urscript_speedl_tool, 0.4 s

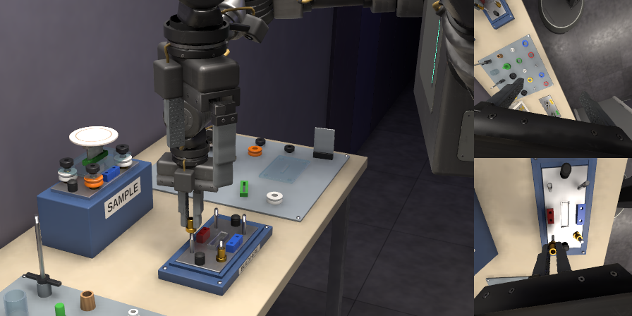R -76 636 1153, 0 100 0, 97 0 -25, 13. L -40 328 747, 0 100 0, 49 0 -87, 110. Camera 728, 1 41 91, 100 -1 0

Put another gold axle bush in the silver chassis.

speedl(in_tool([0.002, 0.002, 0.006, 0.00, 0.00, 0.00]), a=5) # right
rq_move(240) # right
speedl(in_tool([0.000, 0.000, 0.000, 0.00, 0.00, 0.00]), a=5) # left
rq_move(0) # left
